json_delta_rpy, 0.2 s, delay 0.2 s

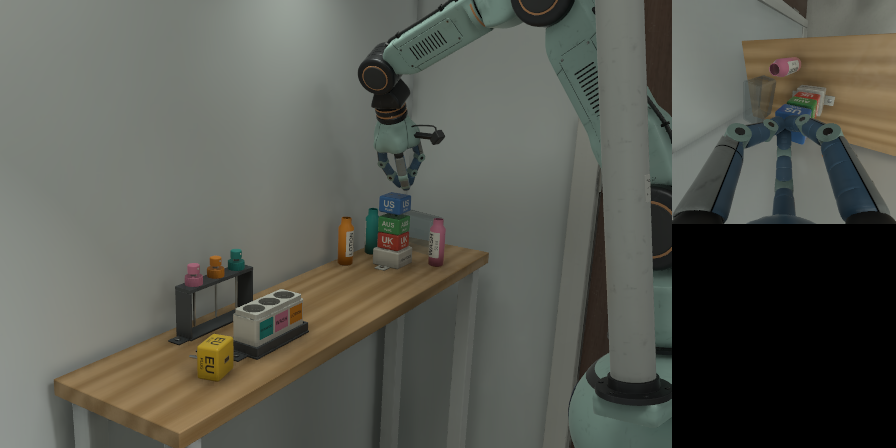R 520 -69 181, 10 -43 -90, 30 87 -38, 3, tips 0 -7 146, 8 5 147, -11 6 148. Camera -473 1055 480, 70 -66 -25, -68 -73 3

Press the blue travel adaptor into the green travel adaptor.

{"arm": {"position": {"x": 9.0, "y": -0.4, "z": -3.8}, "grip": 0.00}}
